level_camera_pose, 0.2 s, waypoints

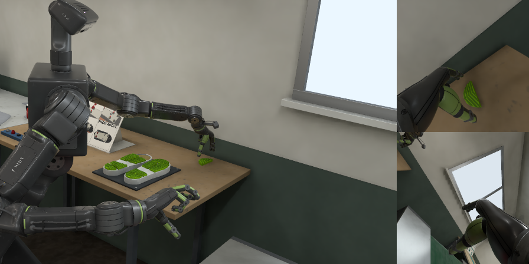R 18 559 1022, 80 56 22, 33 -71 62, 96, tips 15 -11 123, 24 102 125, 7 104 125, -10 40 66, -22 39 60. L 101 684 1884, 1 100 0, -55 0 -84, 96, tips 15 11 123, 24 -105 125, 6 -105 126, -10 -40 66, -22 -39 60. Base. Camera 1545, 3 30 95, 100 -9 0
R504640505580556522533429562096t500500500i500500500m500500500r500500500l500500500 L525671721501600500445500416096t500500500i500500500m500500500r500500500l500500500 B500500500

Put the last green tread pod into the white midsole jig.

R504640506580556522534429561096i501501500r501500499l500500499 L526677721500600500445500416096t501501500m500500499r501500500l501500499
